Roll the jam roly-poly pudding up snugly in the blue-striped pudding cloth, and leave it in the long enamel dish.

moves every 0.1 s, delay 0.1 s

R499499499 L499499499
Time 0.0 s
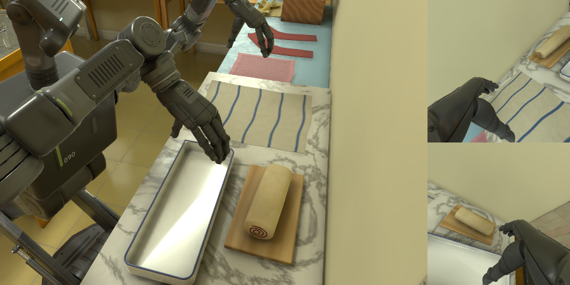C541 R496614381500600500589500454096t515488623i521606624m504606625r487607622l472604602e435575324 L527612485500600500411500546096t515512623i521394624m504394625r487393622l472396602e475622536

B499503502
B497511506
B494523512
L499499504 B492535518
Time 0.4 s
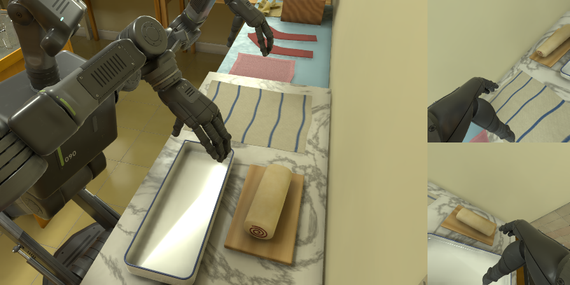C541 R497614383500600500589501455096t515488623i521606624m504606625r487607622l472604602e436575326 L527611488500600500411500545096t515512623i521394624m504394625r487393622l472396602e474622538

B489544523
L500500504 B487551526
R499499502 B485556529
B485557530
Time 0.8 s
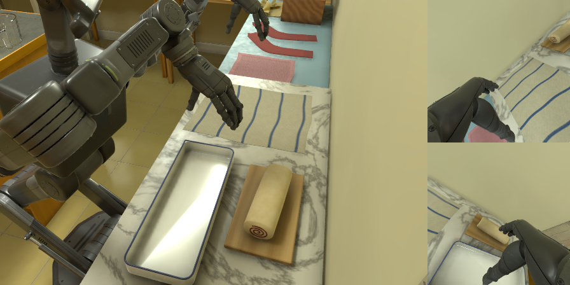C541 R504614411500600500592500461096t515488623i521606624m504606625r487607622l472604602e446575346 L527612517500600500408500539096t515512623i521394624m504394625r487393622l472396602e471622560

B485555529
B487551526
B489545523
B491537520
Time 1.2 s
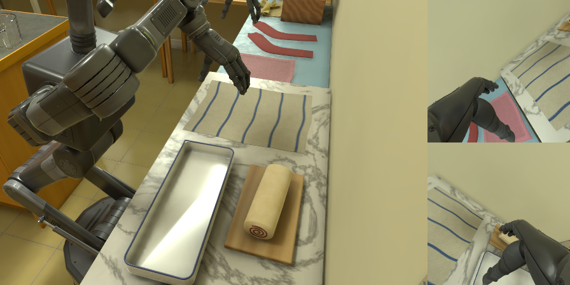C541 R509613443500600500595500469096t515488623i521606624m504606625r487607622l472604602e457575373 L523612551500600500405500531096t515512623i521394624m504394625r487393622l472396602e464622589

B493526514
B496515508
hold
hold
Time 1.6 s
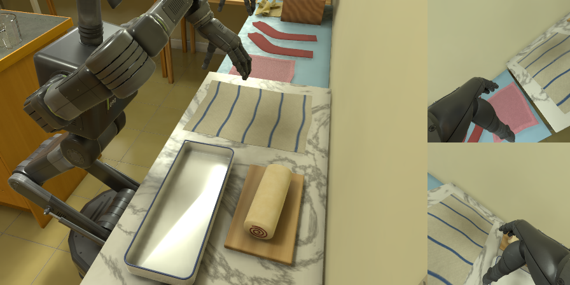C541 R511613458500600500596500472096t515488623i521606624m504606625r487607622l472604602e461576388 L520612565500600499404500528096t515512623i521394624m504394625r487393622l472396602e459621604

hold
hold
hold
hold
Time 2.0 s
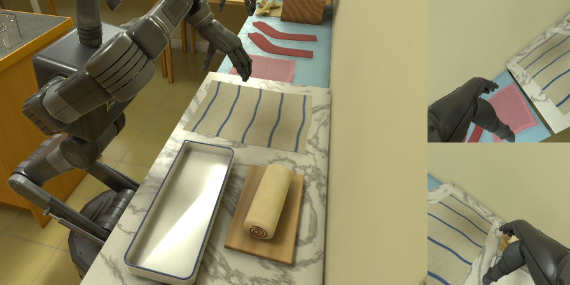C541 R511614456500600500596500472096t515488623i521606624m504606625r487607622l472604602e462575388 L521612564500600500404500528096t515512623i521394624m504394625r487393622l472396602e459621604

hold
hold
hold
hold
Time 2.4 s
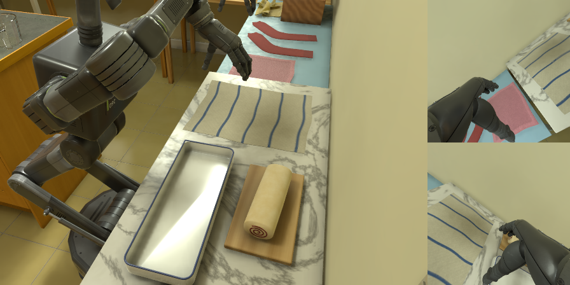C541 R511614456500600500596500472096t515488623i521606624m504606625r487607622l472604602e462575388 L521612564500600500404500528096t515512623i521394624m504394625r487393622l472396602e459622604

hold
hold
L500499499
L501500498499501500500
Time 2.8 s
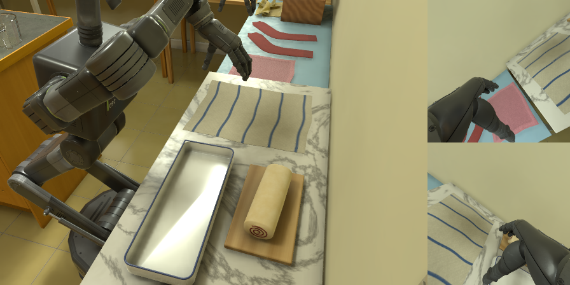C541 R511614457500600500596500472096t515488623i521606624m504606625r487607622l472604602e462575388 L521612564500600500404500528096t515512623i521394624m504394625r487393622l472396602e459622604

L503502498498502500500
L505503498497504500500
Re501500502 L507504497496505500500e504508498
L510505496496505500500e507509497
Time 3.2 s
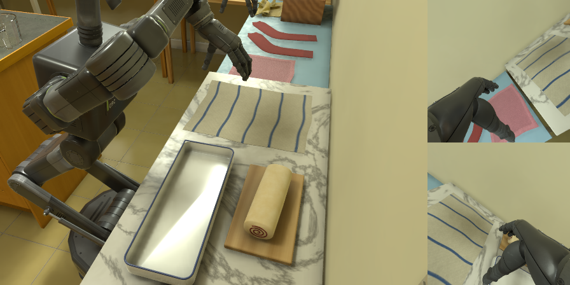C541 R511614457500600500596500472096t515488623i521606624m504606625r487607622l472604602e462575388 L523613564500600497405501531096t515512623i521394624m504394625r487393622l472396602e460623604

L512506494495506499500e507510497
L514507492495507499500e509512496
L516509490494508499500e511512495
L518506487494509498500e512511494
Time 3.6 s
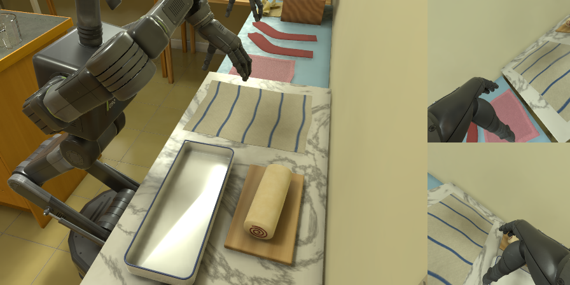C541 R511614457500600500596500472096t515488623i521606624m504606625r487607622l472604602e462576388 L528616561499599490408503539096t515512623i521394624m504394625r487393622l472396602e462626603

L519507485494510498500e514510493
L519506482494510498500e515510492
L520506478495511498500
L520504475495511498500e518504490
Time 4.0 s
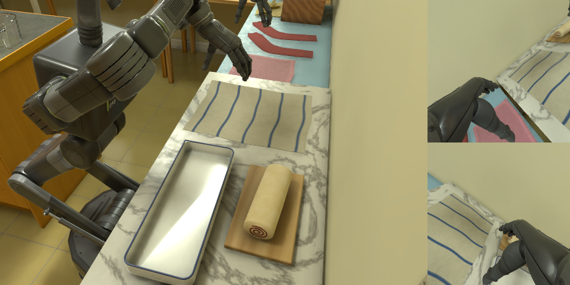C541 R511614457500600500596500472096t515488623i521606624m504606625r487607622l472604602e462576388 L536620555500598482415509551096t515512623i521394624m504394625r487393622l472396602e467630601

L519503472496511498500e519502489
L517502470496511498500e520500488
L515500468497511499500e520498487
L512500466498511500500e521494486
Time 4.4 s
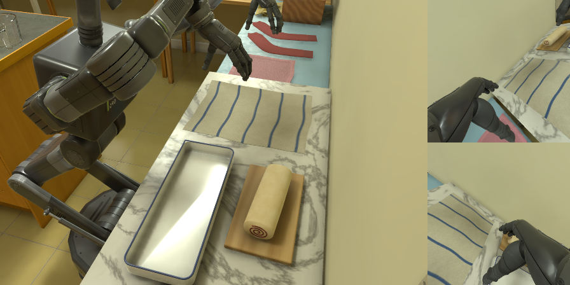C541 R511614456500600500596500472096t515488623i521606624m504606625r487607622l472604602e462576388 L544621544499597477424514563096t515512623i521394624m504394625r487393622l472396602e476630596

L510498465499511500500e520491486
L507496467500510500500e519488486
L506495469501509500500e516489487
L504494473501508500500e514487488
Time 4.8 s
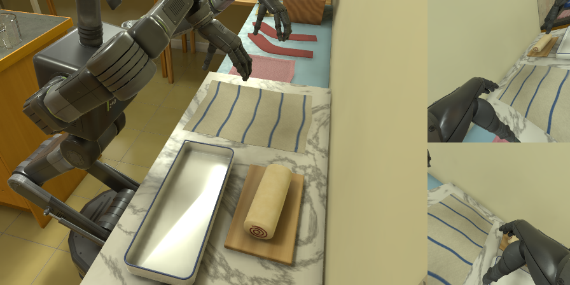C541 R511614456500600500596500472096t515488623i521606624m504606625r487607622l472604602e462575388 L549621531494597477434514574096t515512623i521394624m504394625r487393622l472396602e484627590

L503494475502507500500e512487489
L502494479502505499500e509489491
L501495483502504499500e508490492
L500495487502503499500e507491493
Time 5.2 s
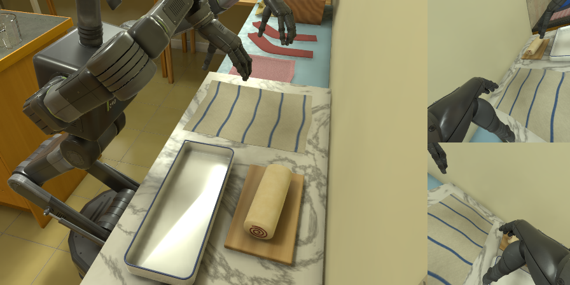C541 R511614456500600500596500472096t515488623i521606624m504606625r487607622l472604602e462575388 L551619522493598480441512580096t515512623i521394624m504394625r487393622l472396602e490622586

L500496491501503499500e505492495
L500496494e503494497
L499497497500501500500
hold
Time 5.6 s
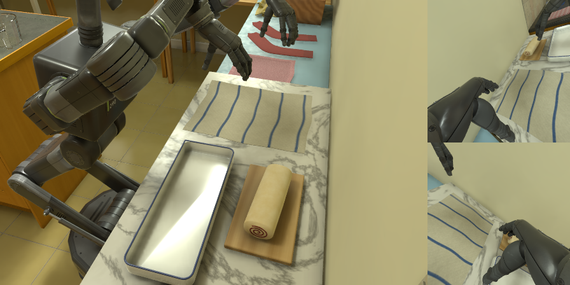C541 R511614457500600500596500472096t515488623i521606624m504606625r487607622l472604602e462575388 L551618519493598481444512582096t515512623i521394624m504394625r487393622l472396602e492619584

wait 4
L497498499
hold
hold
L499498499
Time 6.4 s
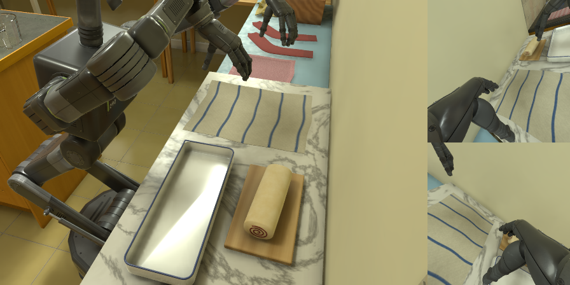C541 R511614457500600500596500472096t515488623i521606624m504606625r487607622l472604602e462576388 L551618519492598481444511582096t515512623i521394624m504394625r487393622l472396602e492619584

hold
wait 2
R498500501503501501500
R497501504506502502500e500501498
R496503506510503503500e500502496
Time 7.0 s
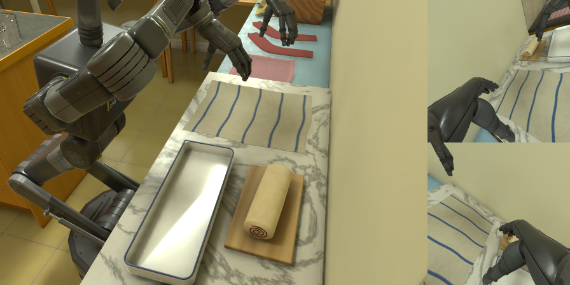C541 R511614457499600502596502471096t515488623i521606624m504606625r487607622l472604602e462576388 L551618519492598481444511582096t515512623i521394624m504394625r487393622l472396602e492619584

R495504509514504504500e499503494
R493504512518505505500e500506492
R492503515522507507500e500508490
R490501518526510510500e499509487
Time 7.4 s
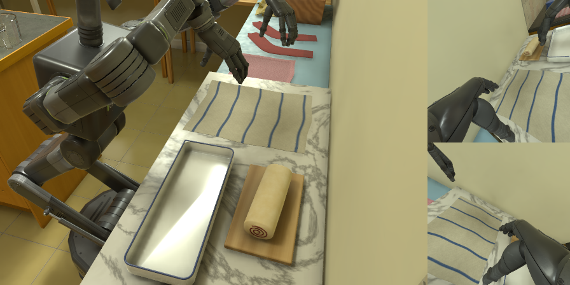C541 R509616462493597522593514467096t515488623i521606624m504606625r487607622l472604602e461577386 L551618519492598481444511582096t515512623i521394624m504394625r487393622l472396602e492619584

R489499520530512513500e499511486
R488495521533515515500e499512486
R489489521536517518500e497513483
R489483521539520522500e497515482
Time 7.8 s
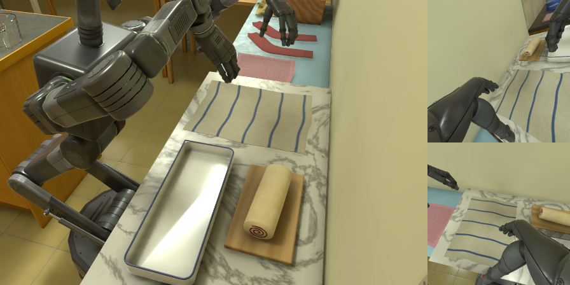C541 R504614472484577562581546464096t515488623i521606624m504606625r487607622l472604602e461581380 L551618519492598481444511582096t515512623i521394624m504394625r487393622l472396602e492619584

R491476519541522526500e496516481
R494470515542523530500e495516481
R498464509543525535500e494518480
R503460502544526539500e492520478
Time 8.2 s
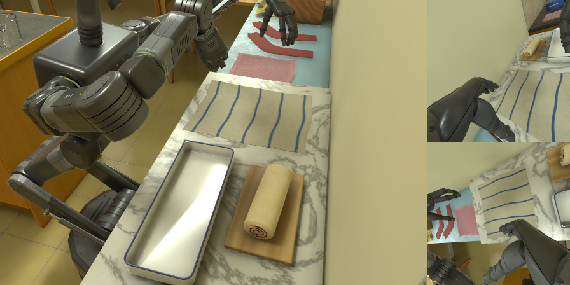C541 R502603481489525596545588482096t515488623i521606624m504606625r487607622l472604602e459587373 L551618518492598481444511582096t515512623i521394624m504394625r487393622l472396602e492618584

R509457493546527544500e491520479
R516455483547526548500e489521478
R522456473548525552500e489522478
R527460463549523555500e487522479
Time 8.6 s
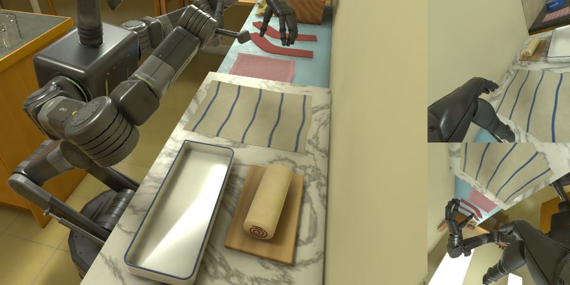C541 R508583477529469591486592536096t515488623i521606624m504606625r487607622l472604602e456594364 L551617518492598481444511582096t515512623i521394624m504394625r487393622l472396602e492619584

R532468453551521557500
R536476444553519558500
R537486437554517558500
R536497432556516558500
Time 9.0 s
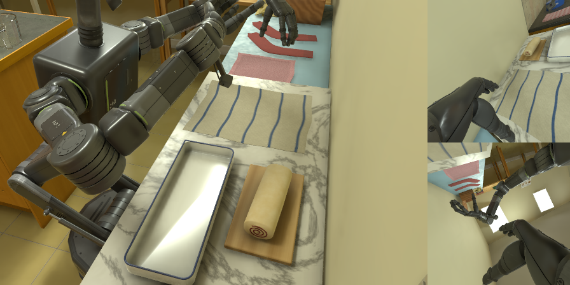C541 R524572457580466549455519587096t515488623i521606624m504606625r487607622l472604602e450603356 L551618518492598481444511582096t515512623i521394624m504394625r487393622l472396602e492619584

R534509428558515557500
R530520425560514555500
R526529424561515552500e478520485
R520538423561517550500e477516487
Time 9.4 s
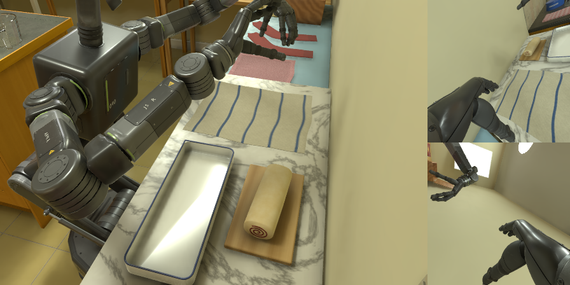C541 R539578428596516522496428569096t515488623i521606624m504606625r487607622l472604602e442611349 L551618519492598481444511582096t515512623i521394624m504394625r487393622l472396602e492619584

R513543424560520545500e476513488
R504546426552524540500e478513490
R497543429541526534500e480509492
R489535435527524530500e482503494
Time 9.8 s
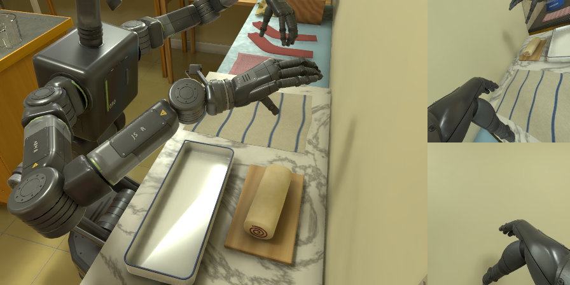C541 R544598398579556524558419495096t515488623i521606624m504606625r487607622l472604602e433617343 L551618518492598481444511582096t515512623i521394624m504394625r487393622l472396602e492619584

R483529442515521528500e484499495
R476522452506515526500e489498497
R472518462501510525500e489497497
R468514470498505524500e491496498
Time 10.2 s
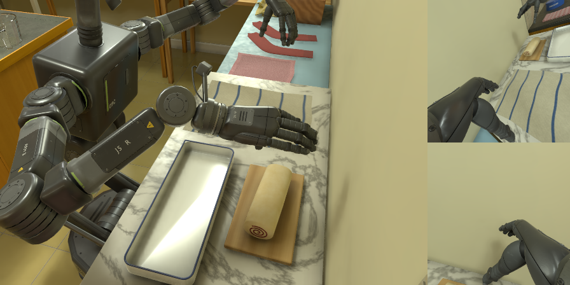C541 R537610376559578519578449464096t515488623i521606624m504606625r487607622l472604602e426618341 L551618518492598481444511582096t515512623i521394624m504394625r487393622l472396602e492619584

R466511477498501523500e491496498
R465510483499498521500e492499498
R467508488499496519500
R468505493500494517500
